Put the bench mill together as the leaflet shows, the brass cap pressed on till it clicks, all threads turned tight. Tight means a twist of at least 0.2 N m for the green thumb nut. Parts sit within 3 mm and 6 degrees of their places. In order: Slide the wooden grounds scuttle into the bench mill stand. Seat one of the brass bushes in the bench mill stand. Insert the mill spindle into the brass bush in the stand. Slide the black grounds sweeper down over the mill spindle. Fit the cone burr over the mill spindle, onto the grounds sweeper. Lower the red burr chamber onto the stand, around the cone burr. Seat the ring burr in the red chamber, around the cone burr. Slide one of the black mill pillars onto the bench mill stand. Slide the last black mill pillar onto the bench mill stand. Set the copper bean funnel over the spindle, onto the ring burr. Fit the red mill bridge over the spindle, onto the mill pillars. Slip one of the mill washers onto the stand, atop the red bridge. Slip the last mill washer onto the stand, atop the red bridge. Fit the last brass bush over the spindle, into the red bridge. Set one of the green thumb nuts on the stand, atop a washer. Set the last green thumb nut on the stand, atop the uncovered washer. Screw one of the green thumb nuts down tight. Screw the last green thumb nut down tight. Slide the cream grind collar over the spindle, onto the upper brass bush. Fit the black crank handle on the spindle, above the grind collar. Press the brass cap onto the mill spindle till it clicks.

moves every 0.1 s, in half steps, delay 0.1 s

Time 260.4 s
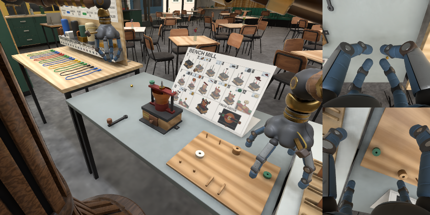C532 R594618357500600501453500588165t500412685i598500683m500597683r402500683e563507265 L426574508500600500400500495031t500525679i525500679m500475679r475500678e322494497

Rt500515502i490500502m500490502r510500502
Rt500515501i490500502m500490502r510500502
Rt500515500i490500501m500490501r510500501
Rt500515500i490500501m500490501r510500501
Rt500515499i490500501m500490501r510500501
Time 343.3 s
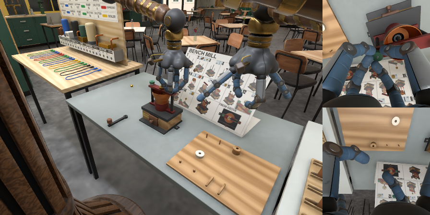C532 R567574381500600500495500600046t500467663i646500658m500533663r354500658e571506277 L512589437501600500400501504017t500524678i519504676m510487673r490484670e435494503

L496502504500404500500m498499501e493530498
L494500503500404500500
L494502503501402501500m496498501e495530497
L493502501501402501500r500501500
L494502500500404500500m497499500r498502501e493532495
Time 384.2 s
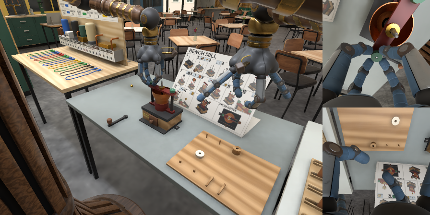C532 R567574381500600500495500600046t500467663i646500658m500533663r354500658e571506277 L487589460500600501553500415024t500521679i522500679m500478679r478500679e400500514

Lm500505500r500499500
Lt500497498i498500498m500503498r503500498
Lt500492497i493500496m500507496r508500496
Lt500489495i489500493m500511493r513500493
Lt500492497i491500496m500509495r510500495
hold
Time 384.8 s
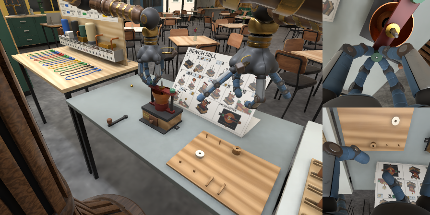C532 R567574381500600500495500600046t500467663i646500658m500533663r354500658e571506277 L487589460500600501553500415020t500520679i520500678m500481679r480500679e400500514

L497498500500506500500i492500496
L497498500500514500500
L497498500500530500500
L497498500500550500500e508476503
L497498500500572500500
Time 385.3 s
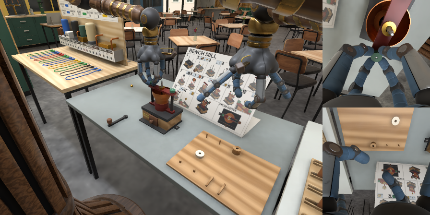C532 R567574381500600500495500600046t500467663i646500658m500533663r354500658e571506277 L487589460500600500532500405020t500520679i520499678m499481679r480500679e401497514

L497498500500588500500t500491495i489500494m501512494r512499494e515466502
L497498500500596500500t500490495i488500494m501513493r513499493
L496498501500598500500e513464502
L496498501500598500500
L497498500500596500500e516468499
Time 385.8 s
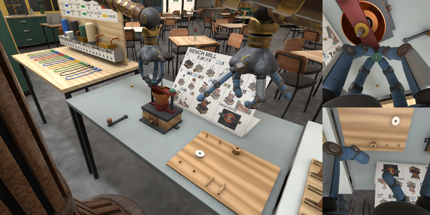C532 R567574381500600500495500600046t500467663i646500658m500533663r354500658e571506277 L487589460500600500446501416020t500520679i520499678m500480679r480500678e404488515

L497498500500596500500
L496498501500598500500e513470499
L496498501500598500500
L496498501501598501500e519470497
L497498500501596501500
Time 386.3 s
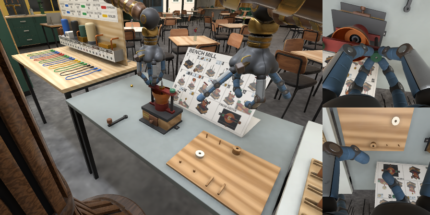C532 R567574381500600500495500600046t500467663i646500658m500533663r354500658e571506277 L487589459500600500400500493020t500520679i520499678m500480679r480499678e407480514

L497498500500594500500e511474498
L496498501500594500500
L496496501500594500500e514478495
L497498500500592500500
L497498500500592500500e513474496
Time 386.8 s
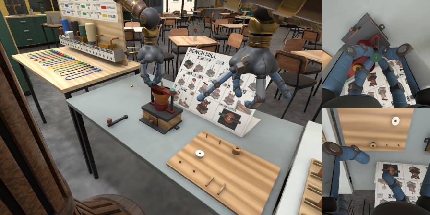C532 R567574381500600500494500600046t500467663i646500658m500533663r354500658e571505277 L487589460500600500433500574020t500519679i520499678m500480679r480499678e410473514

L497496500500594500500
L497498500500594500500e516478494
L497498500500592500500
L497498500501592499500t500491495m502513494r513499494
L497496500501594499500e513482494
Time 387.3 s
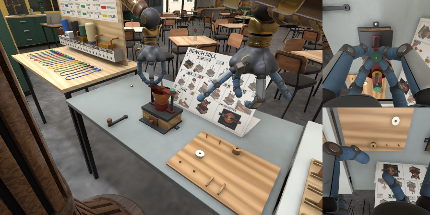C532 R567574381500600500495500600046t500467663i646500658m500533663r354500658e571505277 L487589460500600500515500599020t500519679i520499678m500480679r480499678e413468513

L497498500500594500500
L497498500500592500500m502514492r513499493e513484494
L497496500500592500500
L497498500500594500500e507484496
L496498501500594500500m501513493
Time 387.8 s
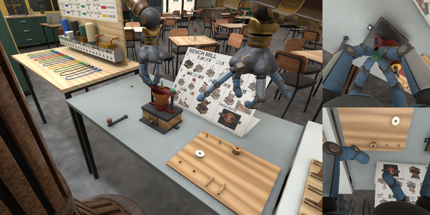C532 R567574381500600500495500600046t500467663i646500658m500533663r354500658e571506277 L487589460500600500587500550020t500519679i520499678m500480679r480499679e416462511

L496496501500592500500e509484495
L497496500500592500500
L497498500500592500500e513486494
L496496501500568500500
L496496501500530500500
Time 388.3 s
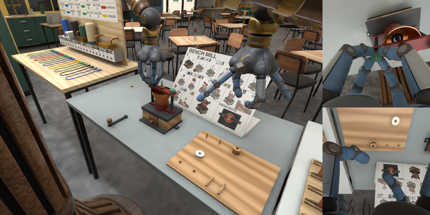C532 R567574381500600500495500600046t500467663i646500658m500533663r354500658e571506277 L487589460500600500596500471020t500520679i520499678m500480679r480499679e418458510

hold
hold
Lt500493496i492500496m501510495r509499495
L497498500501500499500t500498499i498500499m500503499r503500499
Lt500501500i501500500m500499500r499500500
Lt500501500i501500500m500499500r499500500
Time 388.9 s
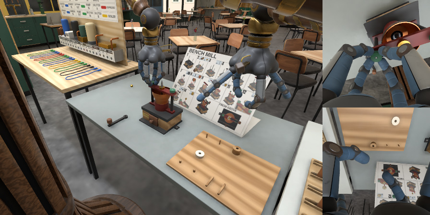C532 R567574381500600500495500600046t500467663i646500658m500533663r354500658e571506277 L487589460500600501595500468022t500521679i521499679m500479679r479499679e418458510

Lt500502500i502500500m500498500r498500500
Lt500502500i502500500m500498500r498500500
Lt500503500i503500500m500497500r497500500
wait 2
Li501501500
L497498500500498500500i501501500r500501500
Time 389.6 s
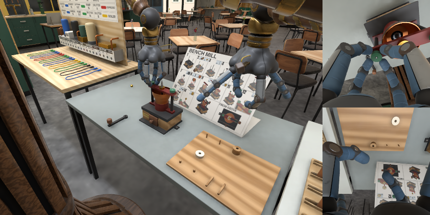C532 R567574381500600500495500600046t500467663i646500658m500533663r354500658e571506277 L487589460500600501595500468030t500525679i524499679m500475679r475499679e418458510

L497498500499492499500
L499498499499480499500
L497500500500460500500
L497500500500440500500e503510500
L497498500500422500500
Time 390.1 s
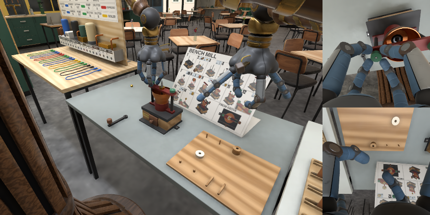C532 R567574381500600500495500600046t500467663i646500658m500533663r354500658e571506277 L487589460500600500600500498030t500525679i525500679m500475679r475500679e417460510

L497498500500410500500e496516504
L496500498500406500500
L497498500500404500500e496516504
L497500500500404500500
L497500500501404499500e491520505
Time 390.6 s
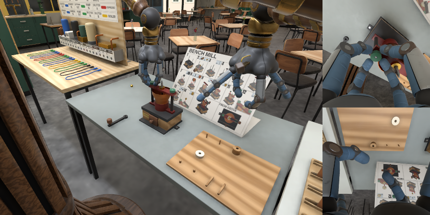C532 R567574381500600500495500600046t500467663i646500658m500533663r354500658e571505277 L487589460500600500564500576030t500525679i525500679m500475679r475500679e415464512

L497500500501404499500
L497498500500404500500e491520505
L496498498500404500500
L496498498500404500500e491520505
L497500500499404499500
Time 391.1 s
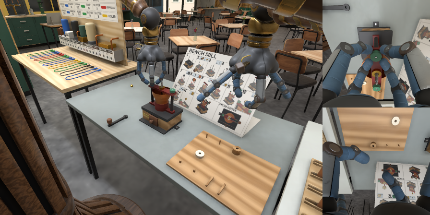C532 R567574381500600500495500600046t500467663i646500658m500533663r354500658e571506277 L487589459500600500478500598030t500525679i525500679m500475679r475500679e412469513

L500500500499404499500e494520503
L497500500500404500500
L497498500500406500500
L496500498500406500500e490528504
L497500500500404500500
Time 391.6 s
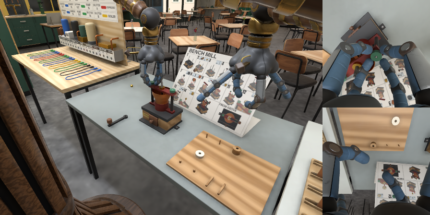C532 R567574381500600500495500600046t500467663i646500658m500533663r354500658e571506277 L487589460500600500409500542030t500525679i525500679m500475679r475500679e409476514

L497500500500404500500e491526502
L497498500500404500500
L497498500501404499500e493524501
L497500500501404499500
L497498497500404500500e489530502
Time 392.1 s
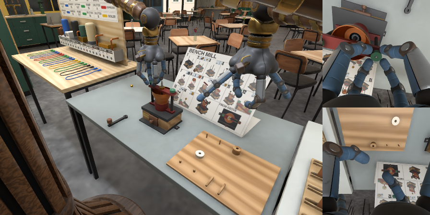C532 R567574381500600500495500600046t500467663i646500658m500533663r354500658e571505277 L487589460500600501412500453030t500525679i525500679m500475679r475500679e406483515

L497498500500404500500
L496500501500404500500e487532501
L497500500499404499500e489530499
L497500500501404499500
L496500498501404499500e492534497
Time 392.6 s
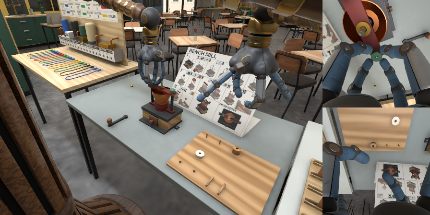C532 R567574381500600500495500600046t500467663i646500658m500533663r354500658e571506277 L487589460500600500485500401030t500525679i525500679m500475679r475500679e403492515

L497498500500404500500
L497498500500406500500e489536497
L497500500500428500500
L497500500501466499500
hold
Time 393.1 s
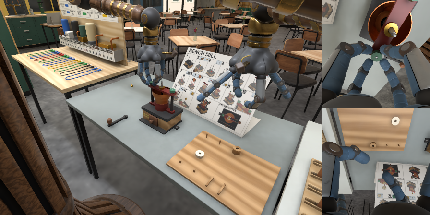C532 R567574381500600500495500600046t500467663i646500658m500533663r354500658e571506277 L487589460500600500552500415030t500525679i525500679m500475679r475500679e400500514

L496498498500500500500
hold
hold
Lt500494500i495500500m500506500r506500500
hold
Lt500494499i495500500m500506499r506500499
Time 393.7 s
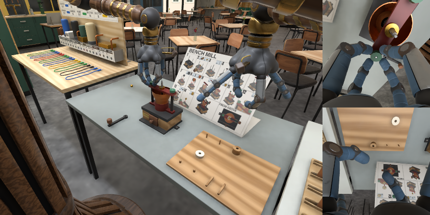C532 R567574381500600500495500600046t500467663i646500658m500533663r354500658e571506277 L487589459500600500552500415023t500521680i522500679m500478680r478500680e400500514

Lt500499499i495500500m500502499r504500499
Lt500496498i496500498m500506497r506500497
Lt500492496i491500495m500511494r511500494
Lt500489495i487500492m500516492r515500492
hold
L497498500500502500500t500490495
L497498500500508500500
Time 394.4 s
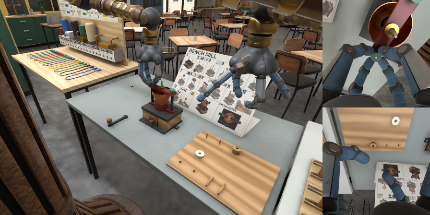C532 R567574381500600500495500600046t500467663i646500658m500533663r354500658e571506277 L487589459500600500552500415020t500520679i520500679m500480679r480500679e400500514

L497498500501522499500e507486502
L497498500501540499500
L497498500500560500500
L497498500500582500500e513470502
L497498500500594500500
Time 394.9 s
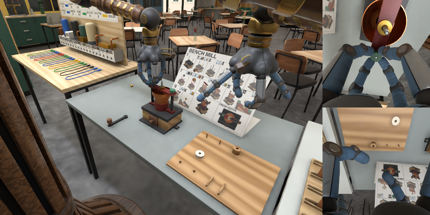C532 R567574381500600500495500600046t500467663i646500658m500533663r354500658e571506277 L487589459500600501516501401020t500520679i520499678m499480679r480501679e402494514

L497498500500596500500e513464502
L499498501499596501500
L497498500500598500500e514464501
L497498500500598500500i488502494m502514493r514498493
L497498500500596500500e513470499
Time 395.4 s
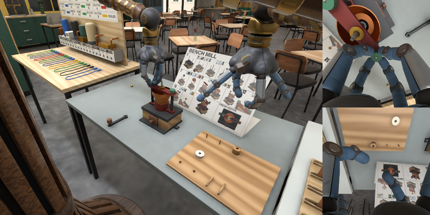C532 R567574381500600500495500600046t500467663i646500658m500533663r354500658e571506277 L487589459500600501431501428020t500520679i520499678m499480679r480501679e406485515

L497498500500596500500
L497498500500598500500e514470498
L497498500500598500500
L497498500500596500500
L499498499499596501500e511478498
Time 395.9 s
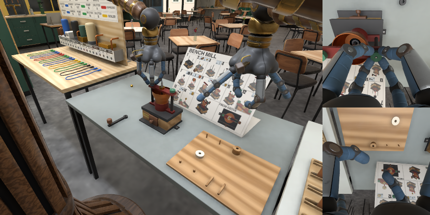C532 R567574381500600500495500600046t500467663i646500658m500533663r354500658e571506277 L487589460500600501401500513020t500520679i520500679m500480679r480500679e408477514

L497498500500596500500
L497498500500594500500e513472496
L497498500500594500500
L499498499500594500500
L497498500500592500500e516478494
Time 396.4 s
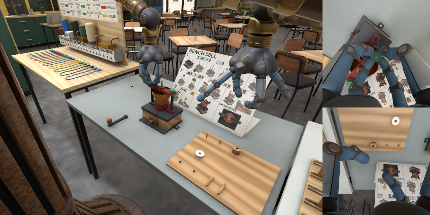C532 R567574381500600500495500600046t500467663i646500658m500533663r354500658e571506277 L487589459500600500449500586020t500520679i520500679m500480679r481500679e411471513

L497498500500592500500
L497498500501592499500
L497498500500594500500e512484495
L497498500500594500500
L497498500500592500500e513482494
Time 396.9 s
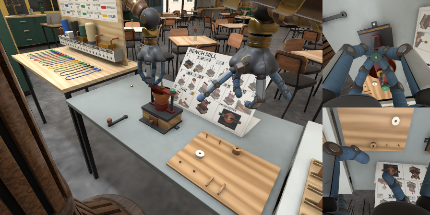C532 R567574381500600500495500600046t500467663i646500658m500533663r354500658e571505277 L487589459500600500535500594020t500520679i520500679m500480679r481500679e414465512

L497496500500592500500
L497496500500592500500e513484494
L497498500501592499500
L497498500501594499500
L497496500500594500500e509486495
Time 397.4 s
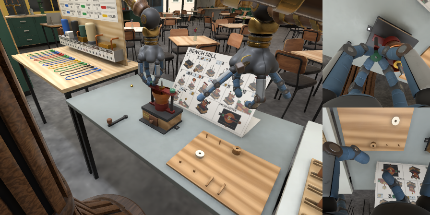C532 R567574381500600500495500600046t500467663i646500658m500533663r354500658e571505277 L487589459500600501595500532020t500520679i520500679m500480679r480500679e417461511

L497498500500592500500
L497498500500580500500e509488495
L499496501500546500500
hold
hold
